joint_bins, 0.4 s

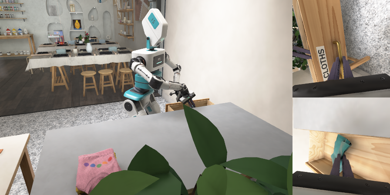R joints 75 28 -103 97 55 -42 124, 513 6 725, 35 43 -83, -53 -64 -56, 8. L joints 22 56 -80 114 -34 -26 -9, 402 103 659, 65 -54 -53, -41 34 -85, 12. Torso joints 290. Base. Camera 957 -1551 1478, -48 79 -38, 85 52 0

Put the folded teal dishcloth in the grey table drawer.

127 133 123 132 137 117 122 9 128 128 128 128 128 128 128 0 128 128 128 128
